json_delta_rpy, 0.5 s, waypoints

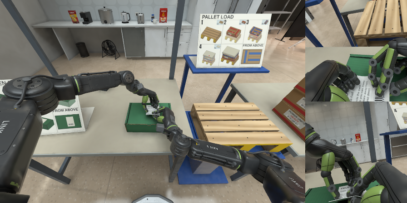R 495 -13 102, 56 62 -54, 82 -41 39, 0, tips 15 39 125, 24 47 125, 6 60 124, -10 41 61, -22 40 54. L 541 7 97, -27 -11 -96, -58 81 7, 42, tips 15 -18 124, 21 -75 125, 4 -74 125, -12 -73 120, -27 -78 110. Base. Head 0 43. Camera 104 0 556, 73 0 -68, 0 -100 0

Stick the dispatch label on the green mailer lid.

{"right": {"position": {"x": 2.0, "y": 0.0, "z": -2.0}, "thumb": {"thumb_x": 2.8, "thumb_y": 5.0, "thumb_z": -1.8}, "index": {"index_x": -1.2, "index_y": -2.7, "index_z": -1.1}, "middle": {"middle_x": 0.0, "middle_y": 0.1, "middle_z": 0.1}, "ring": {"ring_x": 0.0, "ring_y": 0.0, "ring_z": 0.2}, "little": {"little_x": 0.9, "little_y": -0.1, "little_z": -0.7}}, "left": {"position": {"x": -2.3, "y": 2.2, "z": -7.8}, "rotation": {"roll": 0.5, "pitch": 1.0, "yaw": 0.0}, "grip": 0.43, "thumb": {"thumb_x": 0.2, "thumb_y": 0.0, "thumb_z": -0.2}, "middle": {"middle_x": 0.0, "middle_y": -0.3, "middle_z": 0.4}, "ring": {"ring_x": -1.9, "ring_y": -7.4, "ring_z": 2.9}, "little": {"little_x": 0.0, "little_y": -0.2, "little_z": 0.0}}, "head": {"pan": 0.8, "tilt": -0.1}}
